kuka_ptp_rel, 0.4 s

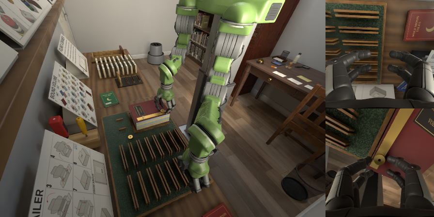R joints -51 -17 95 27 48 -132 159, 354 134 116, 0 0 -100, 50 -87 0, 34, tips 19 -25 146, 18 25 147, -18 24 146, -18 -23 146. L joints 44 8 73 29 125 140 -8, 437 546 141, 0 1 -100, -1 100 1, 36, tips 18 27 131, 18 -26 131, -18 -26 130, -18 26 131. Torso joints 717. Base. Camera 655 717 695, -33 -67 -66, -91 40 5

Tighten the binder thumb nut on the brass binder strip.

R: PTP_REL {A1 1.81, A2 1.74, A3 -5.74, A4 6.57, A5 3.32, A6 -4.71, A7 -43.39}
R: GRIP(33.9)
L: PTP_REL {A1 0.01, A2 0.04, A3 -0.08, A4 0.02, A5 0.02, A6 -0.02, A7 0.01}
L: GRIP(36.2)
